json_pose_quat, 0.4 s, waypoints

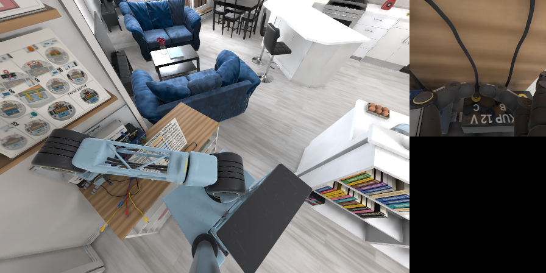R 705 523 879, 39 15 -91, -25 97 5, 7, tips 0 -18 158, 30 119 162, 0 13 160, -30 123 158. Base. Camera -7 158 1898, 41 -35 -84, -65 -76 0
{"arm": {"position": [0.705, 0.523, 0.879], "rotation": [0.209, -0.115, 0.970, 0.053], "gripper": 0.007, "thumb": [0.000, -0.018, 0.158], "index": [0.030, 0.119, 0.162], "middle": [0.000, 0.013, 0.160], "ring": [-0.030, 0.123, 0.158]}, "base": [0.000, 0.000, 0.000]}

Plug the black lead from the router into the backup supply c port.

{"arm": {"position": [0.714, 0.526, 0.879], "rotation": [0.210, -0.121, 0.969, 0.057], "gripper": 0.000, "thumb": [0.000, -0.011, 0.154], "index": [0.030, 0.121, 0.160], "middle": [0.000, 0.002, 0.154], "ring": [-0.030, 0.126, 0.156]}}
